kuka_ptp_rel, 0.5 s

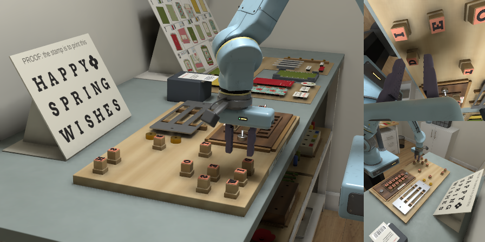R joints -31 29 8 121 -17 36 126, 400 257 903, 0 -1 -100, 100 -1 0, 32. Torso joints 507. Camera 135 1246 1287, 34 -89 -31, -93 -36 2

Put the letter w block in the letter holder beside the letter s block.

PTP_REL {A1 -10.11, A2 4.95, A3 -1.21, A4 -8.72, A5 -0.25, A6 4.32, A7 6.52}
